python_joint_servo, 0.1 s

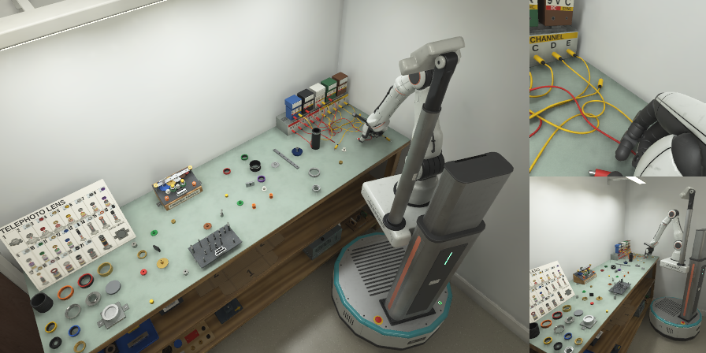R joints -5 15 140 -126 26 166, 557 -1 838, 22 20 -95, 68 -73 0, 6, tips 24 47 154, 25 87 156, 9 62 104, -14 57 93, -31 55 84. Torso joints 515. Base. Camera -786 791 2110, 69 -11 -72, -23 -97 -7
arm.servo_j([-0.091, 0.255, 2.451, -2.190, 0.450, 2.900])
arm.gripper.move(0.006)
arm.move_thumb(0.024, 0.047, 0.154)
arm.move_index(0.025, 0.087, 0.156)
arm.move_middle(0.009, 0.062, 0.104)
arm.move_ring(-0.014, 0.057, 0.093)
arm.move_little(-0.031, 0.055, 0.084)
torso.move(0.515)
base.move(0.000, 0.000, 0.000)

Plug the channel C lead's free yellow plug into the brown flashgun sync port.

arm.servo_j([-0.074, 0.223, 2.471, -2.180, 0.434, 2.880])
arm.move_index(0.025, 0.086, 0.156)
arm.move_middle(0.009, 0.062, 0.105)
arm.move_ring(-0.014, 0.057, 0.094)
arm.move_little(-0.030, 0.055, 0.085)
